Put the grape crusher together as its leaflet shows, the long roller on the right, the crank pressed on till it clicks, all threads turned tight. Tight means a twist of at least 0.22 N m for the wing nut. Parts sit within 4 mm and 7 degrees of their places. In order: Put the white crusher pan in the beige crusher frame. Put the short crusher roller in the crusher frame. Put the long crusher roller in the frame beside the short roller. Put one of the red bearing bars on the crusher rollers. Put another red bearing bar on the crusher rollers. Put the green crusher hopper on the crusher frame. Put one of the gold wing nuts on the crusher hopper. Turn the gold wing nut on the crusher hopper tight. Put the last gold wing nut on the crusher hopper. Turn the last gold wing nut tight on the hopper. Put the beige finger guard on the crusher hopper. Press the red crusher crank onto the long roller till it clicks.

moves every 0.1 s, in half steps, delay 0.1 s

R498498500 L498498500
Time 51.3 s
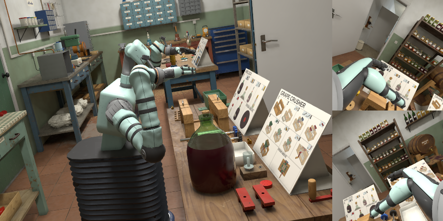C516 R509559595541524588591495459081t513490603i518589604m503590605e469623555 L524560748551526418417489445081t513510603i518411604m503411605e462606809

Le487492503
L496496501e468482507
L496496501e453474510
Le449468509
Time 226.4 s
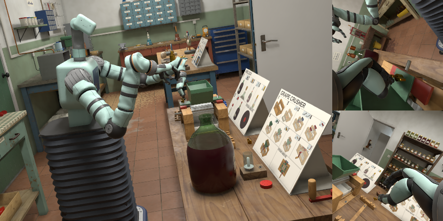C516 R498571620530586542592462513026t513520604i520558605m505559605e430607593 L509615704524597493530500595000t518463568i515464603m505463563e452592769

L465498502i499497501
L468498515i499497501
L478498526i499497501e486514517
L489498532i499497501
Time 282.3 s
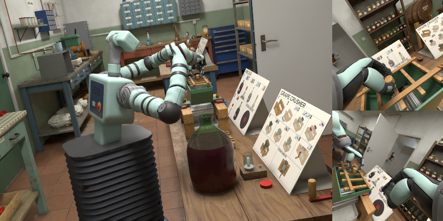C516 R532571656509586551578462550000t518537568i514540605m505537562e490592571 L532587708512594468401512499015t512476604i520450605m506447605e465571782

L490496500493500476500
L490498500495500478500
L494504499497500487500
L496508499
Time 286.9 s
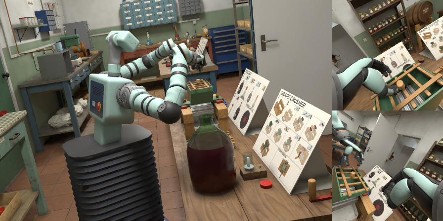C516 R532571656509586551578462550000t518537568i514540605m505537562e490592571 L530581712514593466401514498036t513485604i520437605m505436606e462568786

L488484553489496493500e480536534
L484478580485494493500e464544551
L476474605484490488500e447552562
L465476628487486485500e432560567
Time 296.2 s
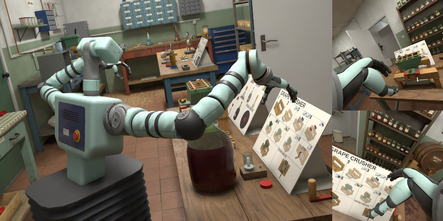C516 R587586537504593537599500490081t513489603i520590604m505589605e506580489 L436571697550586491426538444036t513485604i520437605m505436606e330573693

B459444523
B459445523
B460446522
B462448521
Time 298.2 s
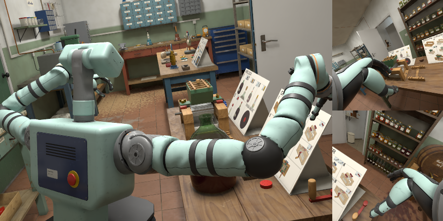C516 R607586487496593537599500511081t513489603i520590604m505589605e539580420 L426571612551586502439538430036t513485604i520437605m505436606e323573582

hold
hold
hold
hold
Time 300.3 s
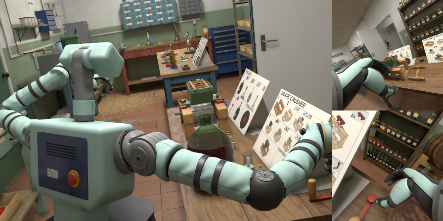C516 R616636494497593537600500508045t513511604i521568605m505569605e540603424 L426571612551586502439538430036t513485604i520437605m505436606e323573582

Ri499500500
hold
hold
R498508502
R499522506
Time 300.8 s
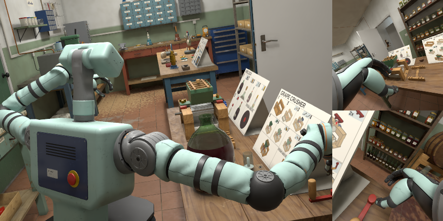C516 R616636495497593538600500507046t513510604i520569605m505569605e540603425 L426571612551586502439538430036t513485604i520437605m505436606e323573582

R500536508498502498500
R500546510
R498548510500502500500
R498542510
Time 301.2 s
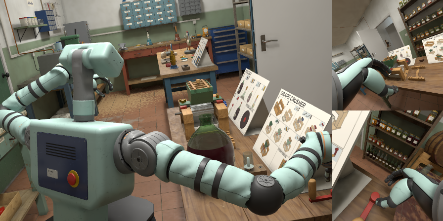C516 R616645496498593537600500506046t513510604i520569605m505569605e540608427 L426571612551586502439538430036t513485604i520437605m505436606e323573582

R498538508
R496536507
R497532505
R497524503
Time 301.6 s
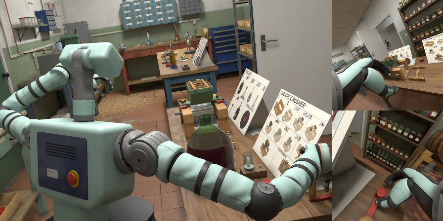C516 R616655499498593537600500506046t513510604i520569605m505569605e539614430 L426571612551586502439538430036t513485604i520437605m505436606e323573582

R498512502
hold
hold
Rt499499500
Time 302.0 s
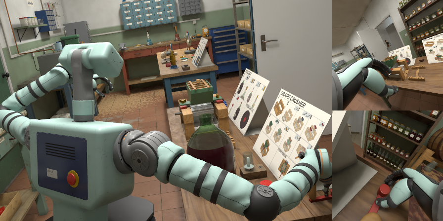C516 R616658499498593537600500506045t513511604i520569605m505569605e539616431 L426571612551586502439538430036t513485604i520437605m505436606e323573582

Rt499503500i500497500m500497500
Rt499505500i500495500m500495500
Rm500495500
Rt500505500i500495500m500495500
Ri500495500m500495500
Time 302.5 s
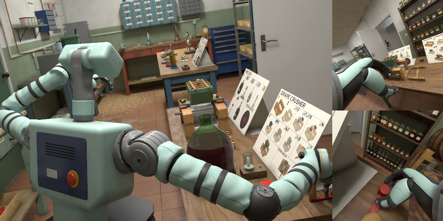C516 R616658499498593537600500506040t513512604i520564605m505564605e539616431 L426571612551586502439538430036t513485604i520437605m505436606e323573582

Rt500505500i500495500m500495500
Ri500495500m500495500
Ri500495500m500495500
Rt500506500i500495500m500495500
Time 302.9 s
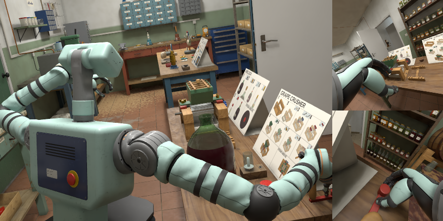C516 R616658499498593537600500506034t513512605i520559605m505558605e539616431 L426571612551586502439538430036t513485604i520437605m505436606e323573582

Ri501500500m500499500
Rt500507500i500501500
hold
Rt500508500
hold
Rt499509499
Rt499509499
hold
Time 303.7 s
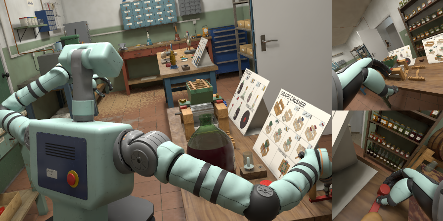C516 R616658499498593537600500506031t513515605i520559606m505558606e539615431 L426571612551586502439538430036t513485604i520437605m505436606e323573582

Rt499508499
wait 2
Rt499506500
Rt499506500
Rt499506500
Rt499508499
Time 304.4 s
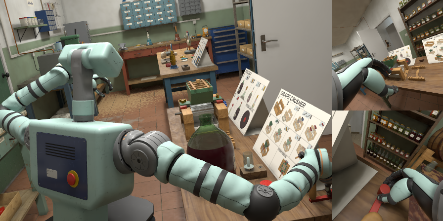C516 R616658499498593537600500506025t514521606i520559606m505558606e539616431 L426571612551586502439538430036t513485604i520437605m505436606e323573582

Rt499509499
Rt499510499
Rt499506498i500497499m500498499
Rt499509497i500494498m500495498
Rt499513496i499492498m500492497
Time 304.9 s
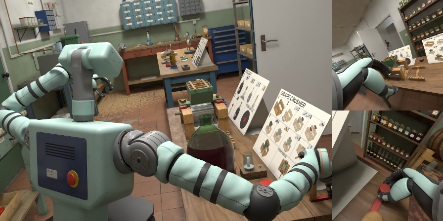C516 R616658499498593537600500506023t514523605i520559606m505558606e539616431 L426571612551586502439538430036t513485604i520437605m505436606e323573582

Rt499515495
hold
Rt499515496
R500500498
R500492498
R498480498
R498464498t500512497m500494498
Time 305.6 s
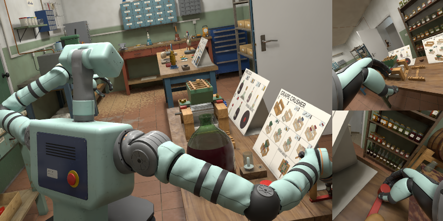C516 R616657499498593537600500506021t514524605i520557605m505557605e539615431 L426571612551586502439538430036t513485604i520437605m505436606e323573582

R498452498t501510497i500496499
R498440498
R498438500t502512497
R498450500t502514496i499496499
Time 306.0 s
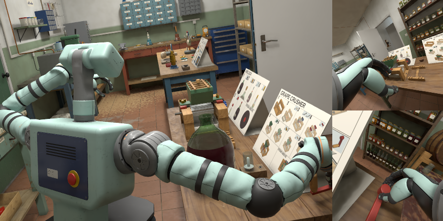C516 R616647499498593537600500506021t513523605i520556605m506557605e540610429 L426571612551586502439538430036t513485604i520437605m505436606e323573582

R498464500t502515496i499495499m499493498
R498480500
Rt503515496
hold
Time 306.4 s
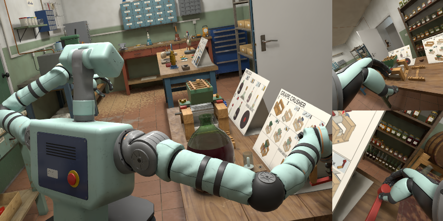C516 R616641499498593537600500506020t513524605i520557605m505557605e541606428 L426571612551586502439538430036t513485604i520437605m505436606e323573582

hold
R490482490500502490500
R479464483501504476500
R467442480502504464500e469508454
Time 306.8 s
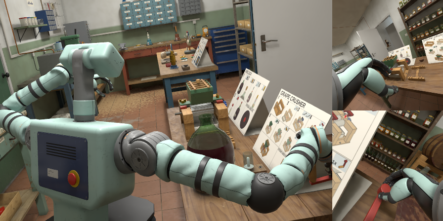C516 R615639498504593537600494505020t514524605i520557605m505557605e540606426 L426571612551586502439537430036t513485604i520437605m505436606e323573582

R457424482501504457500
R451412491502504455500
R449406501502504455500
R449404509501504457500
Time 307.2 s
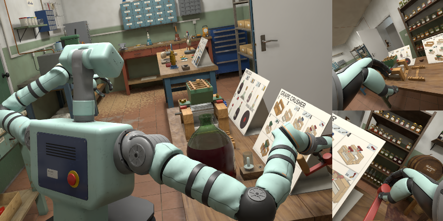C516 R607622495535586537592462502020t514524605i520557605m505557605e532608416 L426571612551586502439538430036t513485604i520437605m505436606e323573582

R449406517500504461500
R449408526502504466500
R448408529503504470500e520492521
R449410534502504472500e529480527
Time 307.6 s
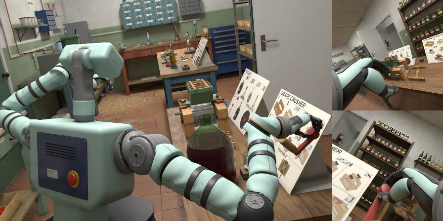C516 R596601500559572536577437498020t514524605i520557605m505557605e531611416 L426571612551586502439538430036t513485604i520437605m505436606e323573582

R451412536500502473500e535476536
R450414540499502475500e540468542
R451416544501502476500e542458548
R452418549501502478500e544450559
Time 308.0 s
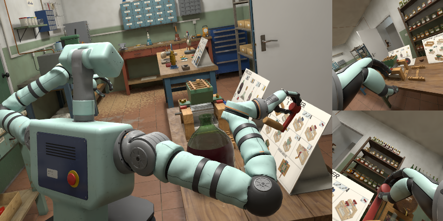C516 R586581509574558535563422497020t514524605i520557605m505557605e538606424 L426571612551586502439538430036t513485604i520437605m505436606e323573582

R449420552501502478500e544448569
R449420554500502480500e541448575
R451422555502500482500e536464588
R452424559502500482500
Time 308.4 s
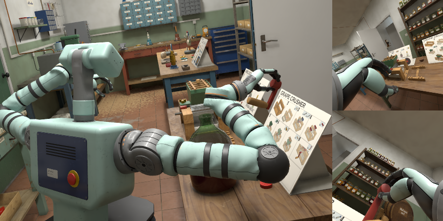C516 R576563521583545533549413495020t515524605i520557605m505557605e548595439 L426571612551586502439538430036t513485604i520437605m505436606e323573582

R453430563500500482500
R452430567500500482500t500514496
R450434569502500484500e503482615
R449438573501500486500e497472606
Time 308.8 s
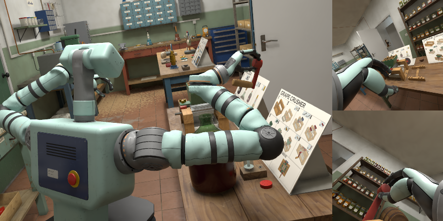C516 R566548535589533531537407494020t514524605i520557605m505557605e554592464 L426571612551586502439537430036t513485604i520437605m505436606e323574582

R448440575501498486500
R450446577501498486500
R453450580501498486500
R455454584501498488500e470458579
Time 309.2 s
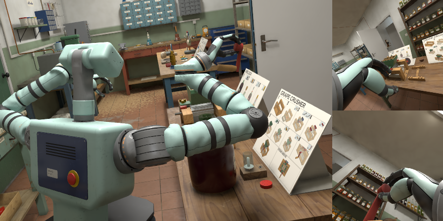C516 R555535553592523531526404493020t514524605i520557605m505557605e551585488 L426571612551586502439537430036t513485604i520437605m505436606e323573582

R454458586501500488500e465456576
R454466588500498490500e459460573
R455472590500498492500e456464568
R457478593500498492500e451468565
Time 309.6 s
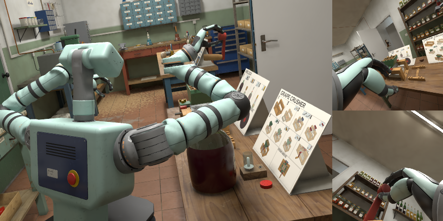C516 R545527572594515530518402493020t514524605i520557605m505557605e543576506 L426571612551586502439537430036t513485604i520437605m505436606e323573582

R459484593500498492500e445472562
R465490584499498494500e444478557
R469498575499496496500e448484548
R476502562501496496500e454488539
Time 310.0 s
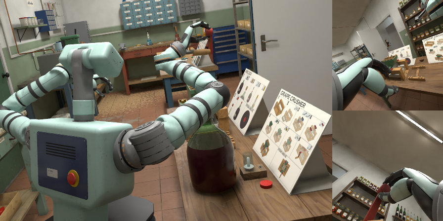C516 R536523592595510529512401493020t514524605i520557605m505557605e531569520 L425571612551586502439537430036t513485604i520437605m505436606e323573582

R483502547e463492529
R492504525
hold
hold
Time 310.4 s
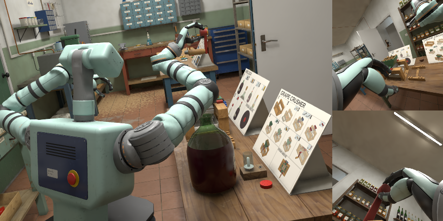C516 R533524602595508530510401492020t514524605i520557605m505557605e523567527 L426571612551586502439537430036t513485604i520437605m505436606e323574582

hold
hold
R500498498
B501501500
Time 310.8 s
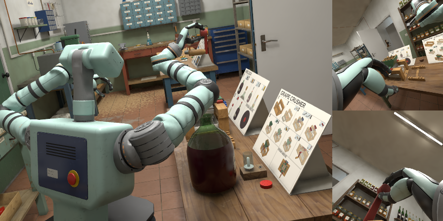C516 R533524601595508530511401493020t514524605i520557605m505557605e523567527 L426571612551586502439538430036t513485604i520437605m505436606e323574582

B504506500
B509513499
B514520499
B518527499
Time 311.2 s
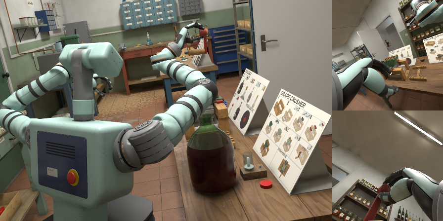C516 R532524605595508530511401492020t514524605i520557605m505557605e522567530 L425570615551586502439538430036t513485604i520437605m505436606e322574585

B522533499
B526538499
B529542499
B532547498
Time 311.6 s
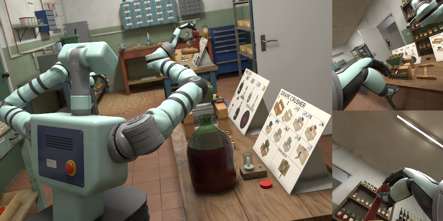C516 R526524623595508530511401493020t514524605i520557605m505557605e516567546 L418571634551586502439538430036t513485604i520437605m505436606e316573602

B535551498
B536553498
B538555498
B539557498
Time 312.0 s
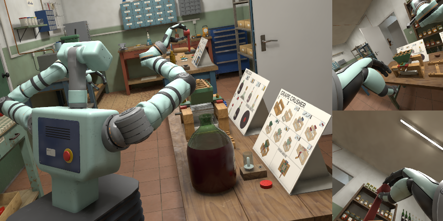C516 R518524649595508529511401493020t514524605i520557605m505557605e508567571 L410571660551586501439537430036t513485604i520437605m505436606e308574628

B539557498
B538556498
B537555499
B536553499
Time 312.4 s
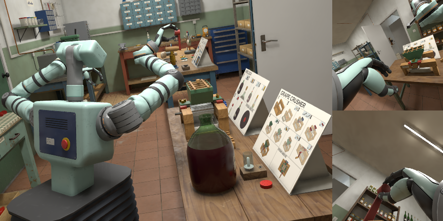C516 R508524677595508529511401493020t514524605i520557605m505557605e498567599 L401571690551586501438537431036t513485604i520437605m505436606e299574657

B534549498
B531546498
R504496493500500500500 B528541498
B524536499
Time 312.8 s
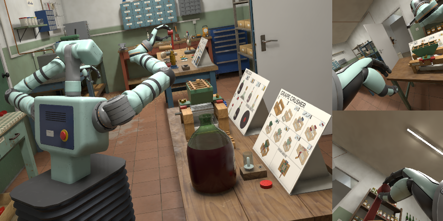C516 R501524702596508528511401493020t514524605i520557605m505557605e490567624 L393571714551586501438537431036t513485604i520437605m505436606e291573683

B520530499
B517524499
B512518500
B507511500
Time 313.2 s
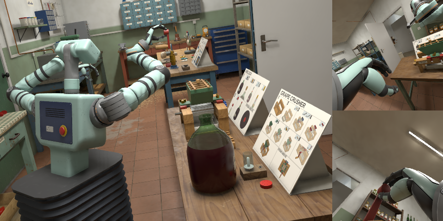C516 R496524716596508528510401493020t514524605i520557605m505557605e485567639 L388571729551586501438538431036t513485604i520437605m505436606e286573700

hold
hold
hold
hold
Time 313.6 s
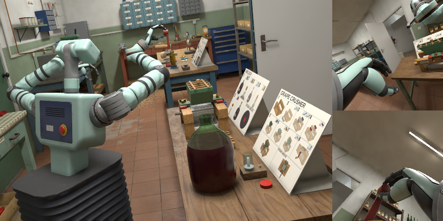C516 R496524717596508528511401493020t514524605i520557605m505557605e484567642 L388570730551586501438538431036t513485604i520437605m505436606e285573703

hold
R493516503
R488536499
R486554499
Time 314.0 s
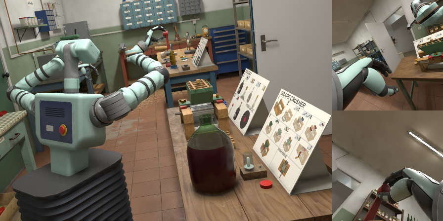C516 R494527718596508528510401493020t514524605i520557605m505557605e484568643 L388571731551586501438537431036t513485604i520437605m505436606e284574703

R482566500
R477578503e492554510
R472588504e490558510
R469592499500502500500e486566509
